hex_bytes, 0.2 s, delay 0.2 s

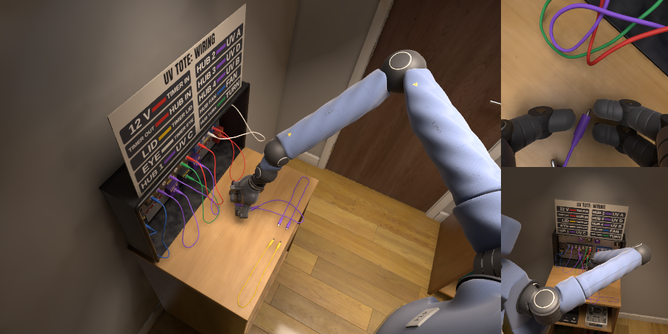R 18 1122 668, -37 93 5, -17 -12 98, 18, tips 0 -21 159, 15 19 159, -15 20 160. Base. Camera 1132, 5 79 61, 100 -7 0

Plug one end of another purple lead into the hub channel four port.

8078057D3800800800E05800800800800800800800800800800800800
